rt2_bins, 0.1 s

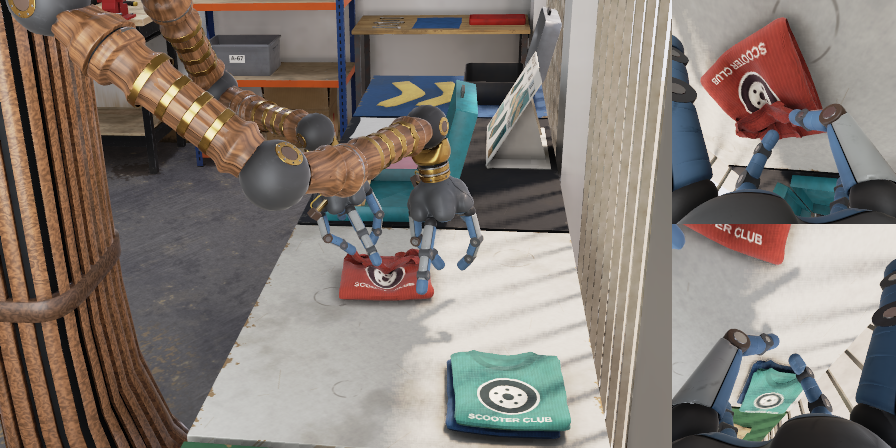R 707 39 144, 17 0 -98, 93 -33 16, 26, tips 0 -23 179, 146 0 158, 0 23 178, -146 0 157. L 504 250 85, 31 8 -95, -88 -36 -32, 28, tips 0 24 178, 146 0 158, 0 -24 179, -146 0 157. Base. Camera 716 -1584 911, -13 91 -39, 99 13 -3

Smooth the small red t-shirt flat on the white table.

0 128 128 128 128 128 128 220 128 128 128 128 128 128 128 128 128 128 128 128 127 127 127 127 127 137 218 128 128 128 128 128 128 128 128 128 128 128 128 128 128 128
